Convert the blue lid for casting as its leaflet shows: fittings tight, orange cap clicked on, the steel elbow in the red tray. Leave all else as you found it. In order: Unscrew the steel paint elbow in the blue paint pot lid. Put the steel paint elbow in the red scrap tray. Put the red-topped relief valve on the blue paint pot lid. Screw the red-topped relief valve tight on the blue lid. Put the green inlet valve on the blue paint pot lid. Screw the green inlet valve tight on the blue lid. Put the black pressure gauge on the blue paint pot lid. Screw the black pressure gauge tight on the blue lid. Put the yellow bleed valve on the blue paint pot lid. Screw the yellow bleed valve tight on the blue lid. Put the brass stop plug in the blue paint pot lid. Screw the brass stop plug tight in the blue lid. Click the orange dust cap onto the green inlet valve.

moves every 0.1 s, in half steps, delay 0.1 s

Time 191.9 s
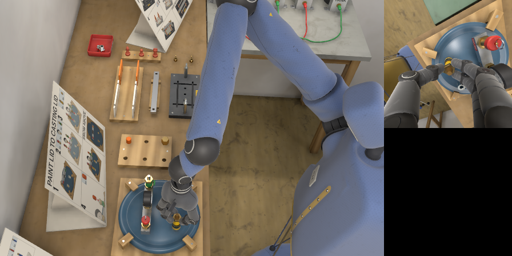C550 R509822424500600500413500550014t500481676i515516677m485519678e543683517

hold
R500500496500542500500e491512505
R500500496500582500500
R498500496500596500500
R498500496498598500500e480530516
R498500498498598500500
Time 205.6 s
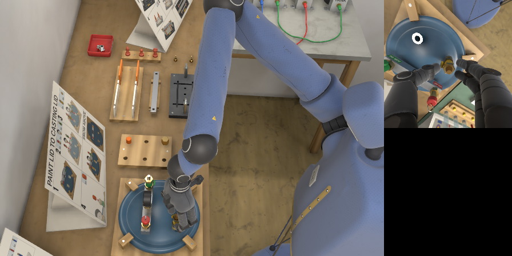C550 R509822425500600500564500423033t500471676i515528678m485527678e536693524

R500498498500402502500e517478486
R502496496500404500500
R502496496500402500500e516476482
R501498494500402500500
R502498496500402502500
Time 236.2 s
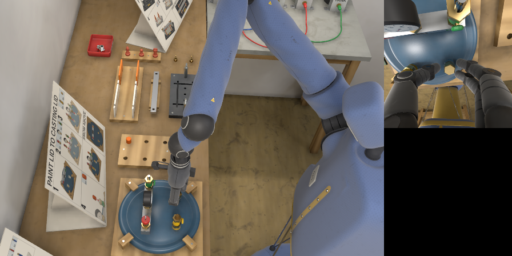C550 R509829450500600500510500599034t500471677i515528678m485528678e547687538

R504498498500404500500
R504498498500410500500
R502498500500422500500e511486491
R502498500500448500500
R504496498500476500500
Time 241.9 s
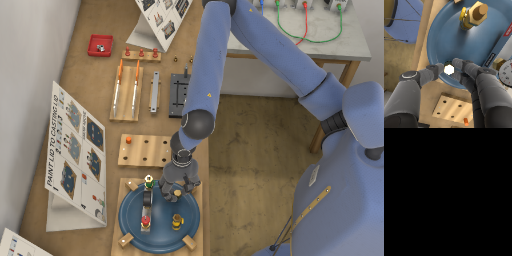C550 R510829451500600500405500469017t500480677i515519678m485519678e536710552

R500498500502428500500t500491500i500509500m500509500e506488497
R500498498502412500500i500509500m500509500
R500496498500404502500t500495500i500505500m500506500e508484497
R500496500500404502500i500501500m500501500
R500498500500404500500e508486497
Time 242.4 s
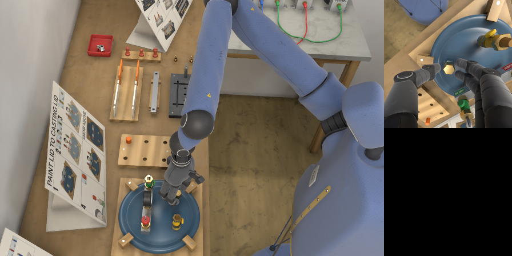C550 R509829451500600500445500417035t500471677i515528678m485528678e538707551

R500500498500404500500
R498498498500404500500e508486495
R498496498502404500500
R500496496500404502500
R502498496500406500500e507486493
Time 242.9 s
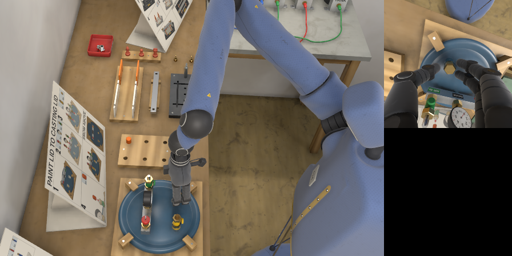C550 R509829452501600500532500405034t500471677i515528678m485527678e539702549

R500498498500404500500
R499496494500402502500e509482487
R501498494500404502500
R502498496502404500500e507482487
R502498496500404500500
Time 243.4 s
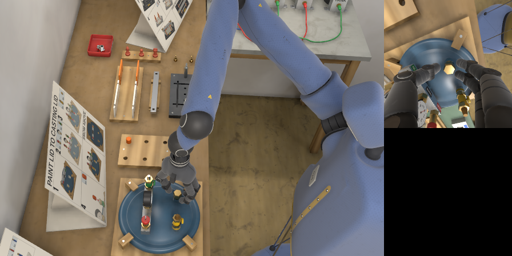C550 R509829451500600500594500466034t500471677i515528678m485527678e542698546

R502498496500404502500e509482489
R502498496500404502500
R501496494500404500500e509482487
R504498496500404500500
R504498496500404500500
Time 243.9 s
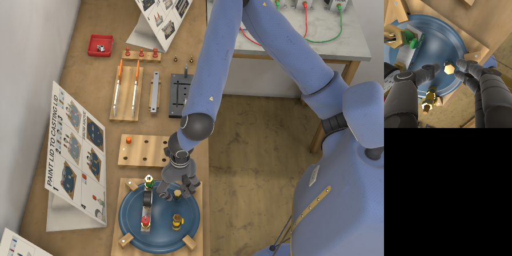C550 R508829451500600500585500553034t500471677i515528678m485527678e544692542

R504496498500404502500e511482489
R504496498500404502500
R504498498500404500500e511482487
R504498498500404500500
R504498500500404500500
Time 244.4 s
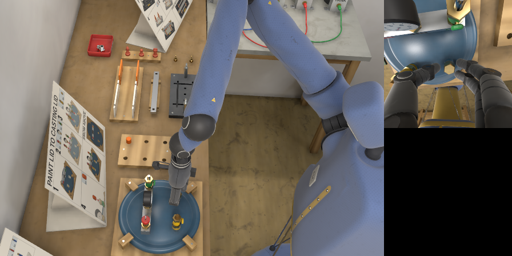C550 R509829450500600500510500600034t500471677i515528678m485527678e547687538

R504498500500404500500e511484487
R504498500500412502500
R504496498500422502500
R504498500500446500500
R502498498500478500500
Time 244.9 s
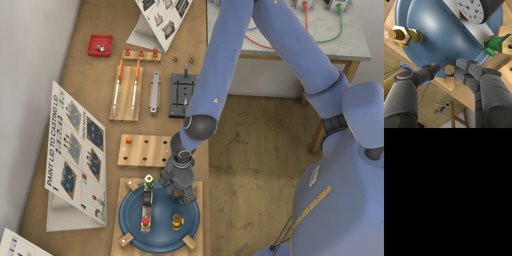C550 R510829450499600500432500574034t500471677i515528678m485527678e550682535

hold
R502498498
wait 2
Rt500505500i500495500m500495500
hold
R502498498502502498500t500505500i500495500
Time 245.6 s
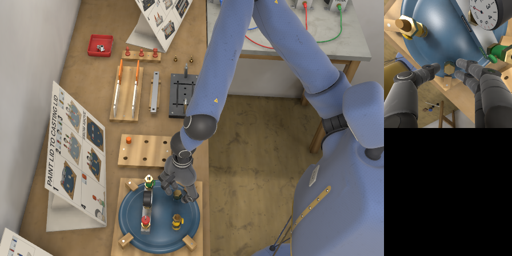C550 R510829450500600500426500567032t500472677i515527678m485527678e550682535

Rt500505500i500495500m500495500
R500498498500502500500t500505500i500495500m500495500
Rt500505500i500495500
R502498498500502500500t500505500i500501500m500501500
Rt500510496i500492497m500493497
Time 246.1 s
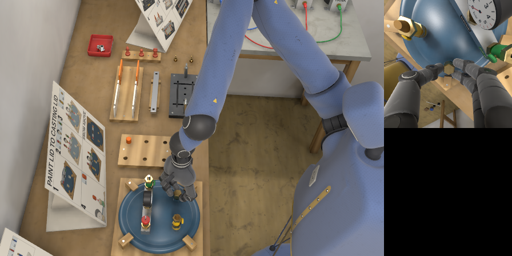C550 R510829451500600500427500568018t500479677i515520678m485520678e550682535

R502498498500502500500t500520490i500484493m500484493
R502498498500508502500t500528485i500476490m500477490
R500496498500542500500i500478491m500479492e496506502
R500496498500576500500
R498496498500592500500
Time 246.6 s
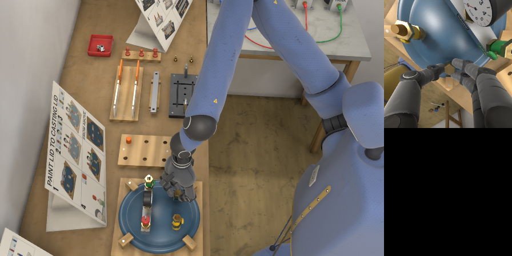C550 R510829450500600500437500578013t500483676i515518677m485517677e550682535

R498496498500596500500e486522516
R498496498500596500500
R500496498500594500500
R500496500500596500500e488522517
R500496500500596500500
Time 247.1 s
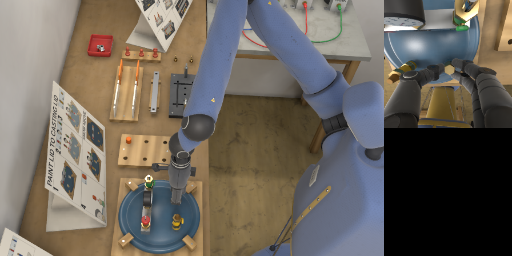C550 R509829450500600500520500598012t500482676i515518677m485517677e546688540

R500496500500596500500e490520515
R500496500500596500500
R500496500500598500500e492522515
R500496502500596500500
R502496502500596500500e492520517
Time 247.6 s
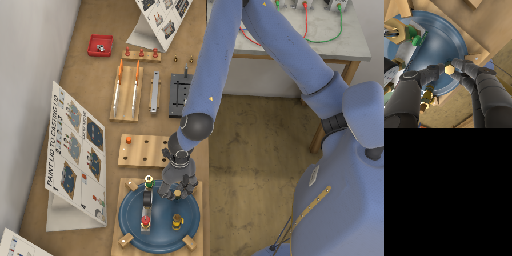C550 R508829451500600500589500545012t500483676i515518677m485517677e544693543

R502496502500596500500
R502496502500596500500e492520515
R502496502500594500500
R504496500500596500500e491520513
R504496500500596500500
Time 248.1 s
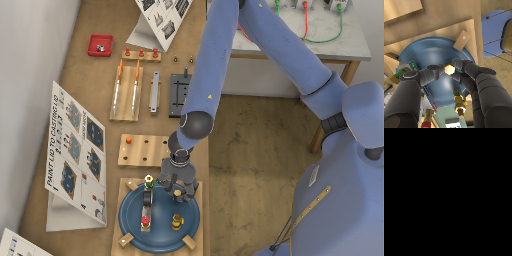C550 R508829451500600499591500459012t500483676i515518677m485517677e541699547

R504496500500596500500e491518511
R504496500500596500500
R504496500500596500500e493518509
R504496498500596498500
R504496498500596498500e493518507
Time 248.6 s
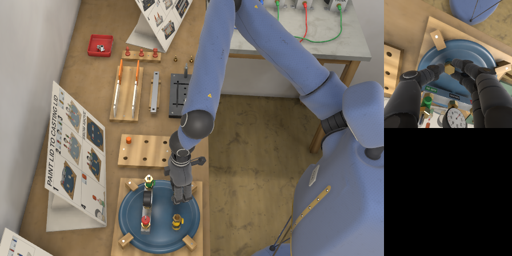C550 R509829452499600500524500403012t500483676i515518677m485517677e539703550

R504496498500596500500
R504496498500596500500e493516507
R504496496500596500500
R504496496500594500500
R502496496500590500500e492518505
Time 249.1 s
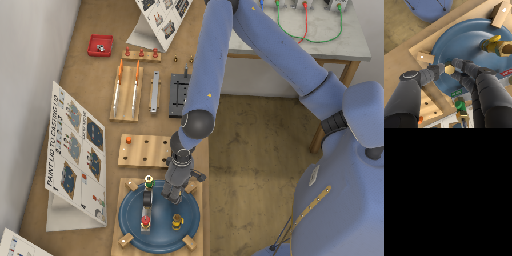C550 R510829452500600500439500421012t500483676i515518677m485517677e537708552

R502496496500578500500
R502496496500556500500
R500496498500528500500
hold
hold
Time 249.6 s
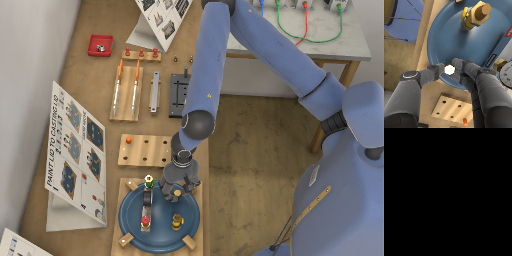C550 R510829451500600500405500469012t500483676i515518677m485517677e536711552

Rt500522490i500483494m500484494
Rt500509497i500493498m500494498
R500496498500498500500t500499500i500501500m500501500
R500496498500494500500t500498500i500502500m500502500
R502496500500476500500t500498500i500503500m500503500e506492499
R502498500502454500500t500497500i500504500m500504500
R500498500502430500500t500492500i500508500m500509501
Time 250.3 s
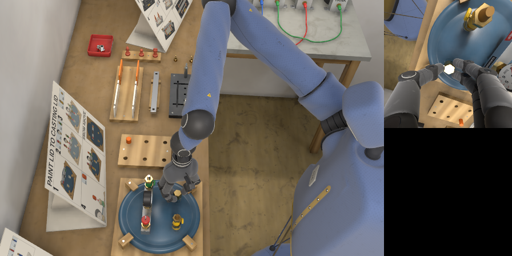C550 R510829452500600500409500459019t500479677i515521678m485520677e536710552

R500498498500412500500i500509500m500509501e508488499
R500496500500404500500i500505500
R500496500500402500500i500501500m500502500
R500498498500404500500e508488497
R498498498500404502500m500499500
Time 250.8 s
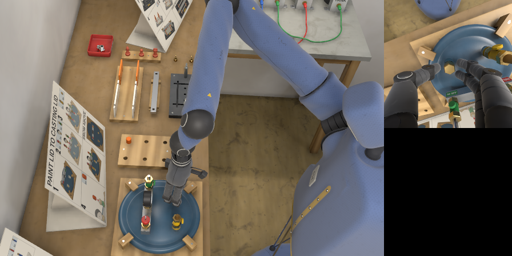C550 R509829452500600500470500405034t500471677i515528678m485528678e538707551

R500498498500402502500e508484495
R500498498500404500500
R500498496502404500500e505486493
R498498496500404500500
R500496496500402502500e509482491
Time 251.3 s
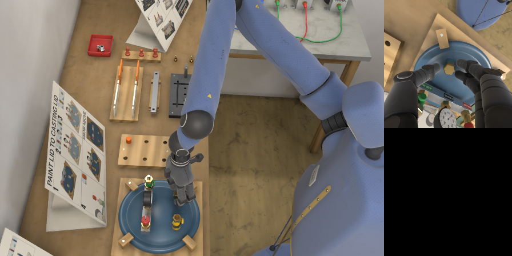C550 R509829452500600500557500418034t500471677i515528678m485528678e540702549

R500496496500404502500
R502498496500404500500e507484489
R502498496502404500500
R501496494500404502500
R502498496500404502500e509484491
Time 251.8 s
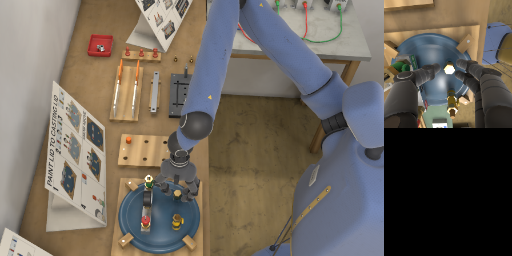C550 R508829451500600500600500494034t500471677i515528678m485528678e542697546

R502498498500404500500
R504496496500402500500e509482487
R504498496500404500500
R504498496500404500500e509482487
R504498496500404502500
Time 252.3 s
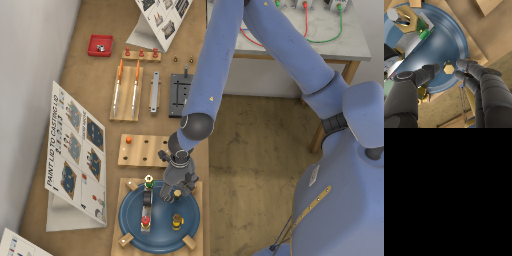C550 R509829450501600500566500575034t500471677i515528678m485528678e544692542

R504496496500404502500
R504498498500404500500e511484487
R504498498500404500500
R504498500500404500500
R504498500500404500500e511482487
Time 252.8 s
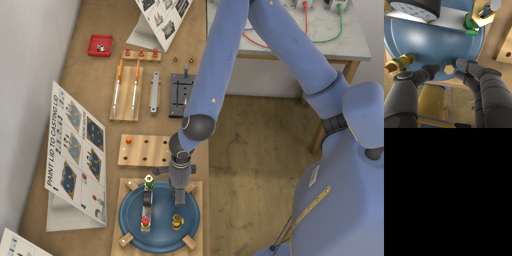C550 R509829450500600500481500598034t500471677i515528678m485528678e548686538

R502498500500412500500
R504496498500422502500
R504498500500446502500
R502498500500476500500
hold
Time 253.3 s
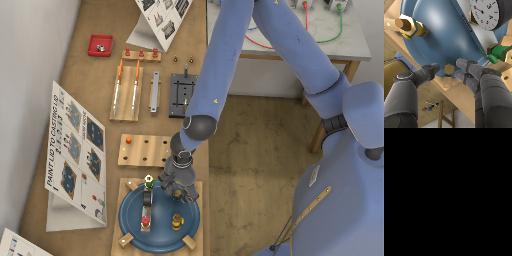C550 R510829451500600500424500565034t500471677i515528678m485528678e550682535

hold
hold
R502498496t500505500i500496500m500495500
R502498496500502500500
Rt500505500i500496500m500495500
R502498498500502502500t500505500i500496500m500495500
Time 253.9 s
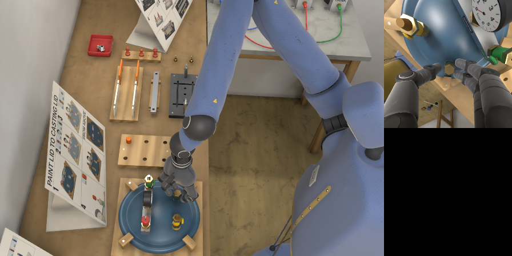C550 R510829450500600500424500565026t500475677i515525678m485524678e550682535

Rt500505500i500496500m500495500
R502498498500502500500t500505500i500496500m500494500
Rt500502500i500496500m500500499
R502498498502502500500t500499500i500496500
R502498498502502500500t500506498i500497499m500494498
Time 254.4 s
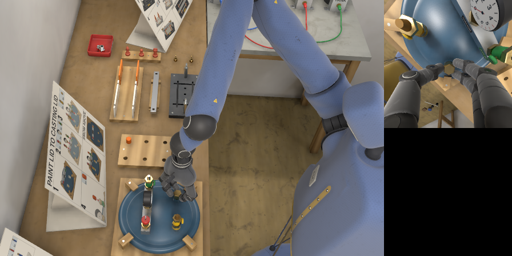C550 R510829450500600500425500566018t500480677i515520678m485521678e550682535

R502498498500510500500t500516493i500490496m500485495
R500498498500544500500t500522490i500485494m500481494e495508509
R500498496500578500500
R500496496500594500500t500522490i500485494m500483494e486520516
R498496498500598500500t500525488i500483493m500481492
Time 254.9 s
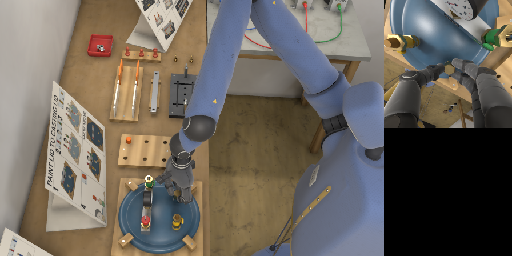C550 R510829450500600500457500590013t500482676i515518677m485518678e549684536

R498498498500598500500t500528486i500480491m500478491e488522517
R498496498500600500500
R498496498500600500500i500481492
R498496500500598500500e488522517
R500496500500600500500
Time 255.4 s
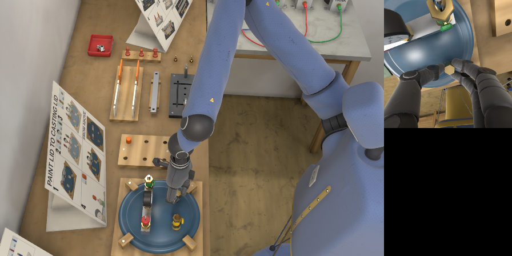C550 R509829450501600500546500589012t500483676i515517677m485517677e545690540

R500496500500600500500e490520517
R500496500500598500500
R502496500500598500500e490522515
R502496500500598500500
R502496500500598500500e491520513
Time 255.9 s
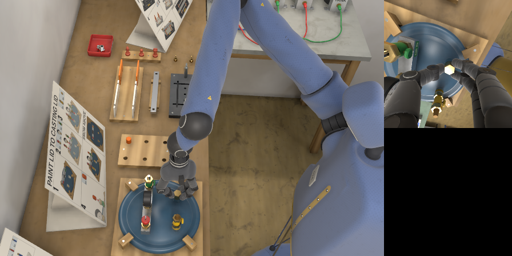C550 R508829451501600499599499516012t500483676i515517677m485517678e543695544

R502496500500598500500
R502496500500594500500
R504496500500594500500e493520511
R504496500502594500500
R504496498502594500500e491518509
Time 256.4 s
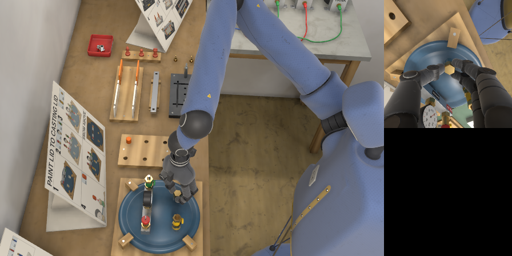C550 R509829452500600499573499432012t500483676i515518677m485517678e541700548

R504496498500596500500
R504496498500596500500e493518511
R504496498500596500500
R504496496500594500500t500525487i500482492m500480492e493518509
R502496496500588500500t500526487
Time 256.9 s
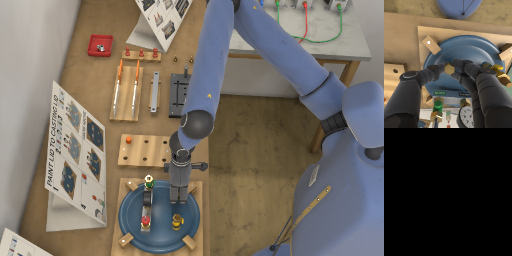C550 R509829452500600500493500400012t500483676i515517677m485517678e539705550

R502496496500578500500t500527486i500481491m500479491e495514507
R498498496500556500500i500482492m500477490
R494498499500526500500i500484493m500474490
hold
Ri500488494m500474489
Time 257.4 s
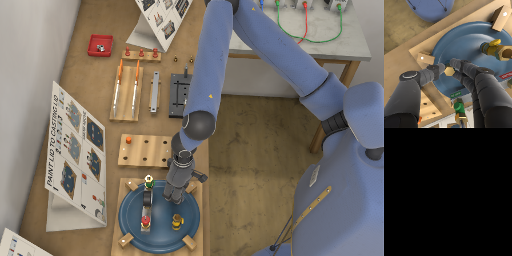C550 R511829451500600500448500414012t500482676i515513676m485520678e537708551

Ri500485493m500475490
R492496501500502500500
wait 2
Rt500520491i500490495m500482493
Rt500506498i500497499m500494499
Rt500499500i500501500m500501500
Rt500498500i500502500m500502500
Rt500497500i500503500m500503500
Rt500497500i500505500m500504500
Rt500497500i500506500m500502500
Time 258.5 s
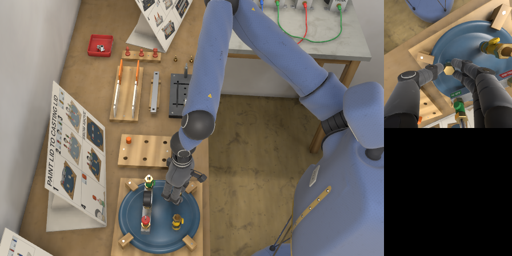C550 R510829451500600500447500415020t500478677i515517677m485523678e537708551

Rt500497500i500507500
Ri500507501
Ri500503501
Ri500500501
hold
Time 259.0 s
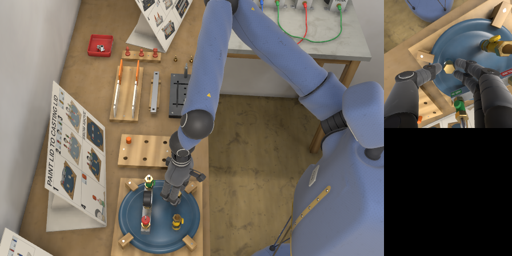C550 R509829452500600500447500415029t500474677i515526678m485525678e537708551

R502494498i500499500
R502482498
R502462498
R502432498e527464505
R498410502500496502500e541450509
R483410524501476512500e553450526
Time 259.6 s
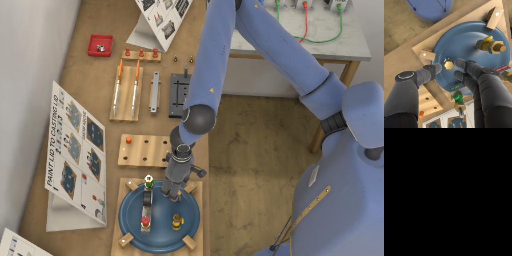C550 R509821452500600500447500415028t500474677i515525678m485525678e541703552

R463426550502454522500e564460547
R448454574506436532500e566478565
R437478588510426537500e561500580
R434488590516424534500e553512579
R433492586521426528500e554506566
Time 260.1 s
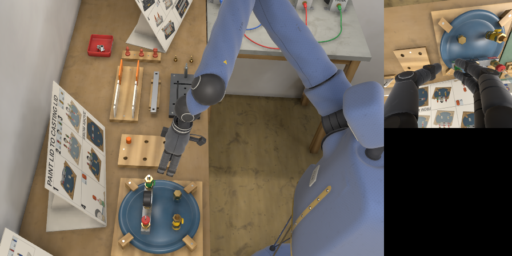C550 R498805467479598498491496400028t500474677i515525678m485525678e557694566

R435496582522430518500e546504549
R438498575523434505500e528510537
R440502573523436493500e509514523
R442508571520438484500e492512505
R441510567520440478500e480506486
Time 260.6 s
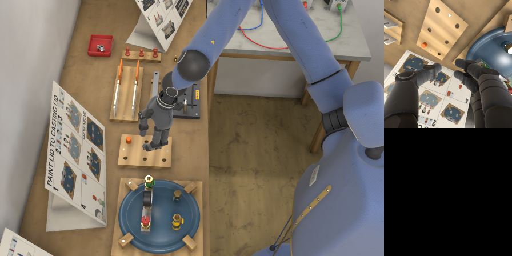C550 R480805489471596497554514417028t500474677i515525678m485525678e567696577

R445520563518438478500e469506473
R450534558514436478500e460508466
R458546553512432479500
R464566542508430483500
R473576531505436489500e452542487
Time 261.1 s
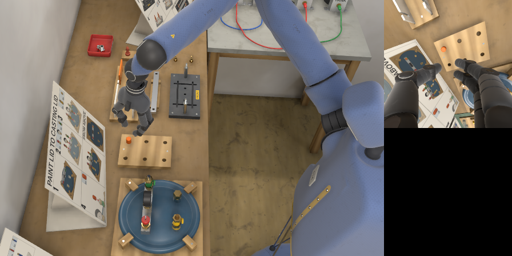C550 R466813507493600499593506464028t500474677i515525678m485525678e559698571

R484558520503454494500e464542500
R493532511502474498500e476534505
Re489522505
R502500498
R502496496
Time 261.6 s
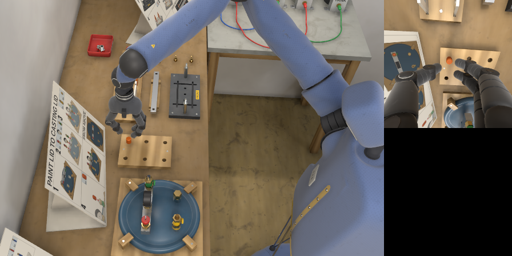C550 R462826512501600500600499500028t500474677i515525678m485525678e551706570

R502498496500500500500
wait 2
R502496498
hold
R502500498
R502512500
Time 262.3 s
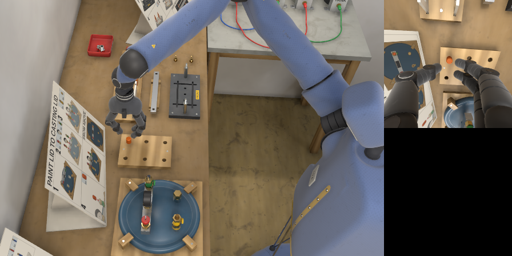C550 R462826512500600500600500500028t500474677i515525678m485525678e551706570

R500526502
R500540504
R502546502
R502536500
R502522498e487530511
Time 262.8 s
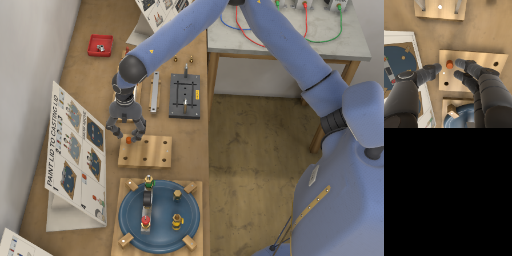C550 R462834513501600500600499500028t500474677i515525678m485525678e549711571

R502508498
hold
hold
hold
hold
Rt500505500i500495500m500494500
